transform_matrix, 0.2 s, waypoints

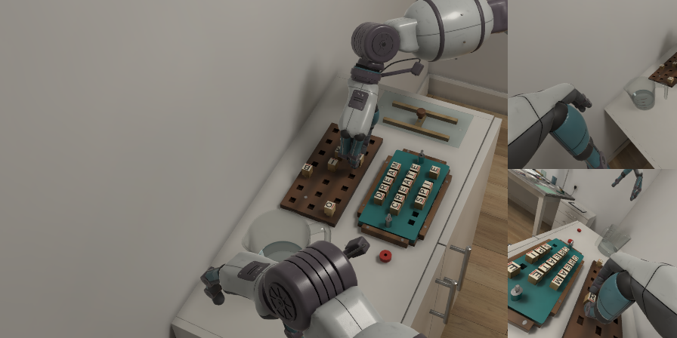R 731 36 47, -2 7 -100, -20 98 8, 10, tips 21 37 153, 23 79 155, 8 54 93. L 537 570 308, 0 1 -100, -100 0 0, 119, tips 22 14 152, 30 -130 154, 6 -130 154. Camera 138 923 1242, 48 -45 -75, -76 -64 -9
right matrix: -0.979 -0.202 -0.016 0.731 -0.203 0.976 0.075 0.036 0.000 0.076 -0.997 0.047; gripper: 0.010; thumb: 0.021 0.037 0.153; index: 0.023 0.079 0.155; middle: 0.008 0.054 0.093
left matrix: -0.002 -1.000 0.001 0.537 -1.000 0.002 0.008 0.570 -0.008 -0.001 -1.000 0.308; gripper: 0.119; thumb: 0.022 0.014 0.152; index: 0.030 -0.130 0.154; middle: 0.006 -0.130 0.154

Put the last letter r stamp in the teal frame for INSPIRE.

right gripper: 0.002; thumb: 0.021 0.041 0.153; index: 0.024 0.073 0.155
left matrix: -0.001 -1.000 0.001 0.537 -1.000 0.001 0.008 0.570 -0.008 -0.001 -1.000 0.308
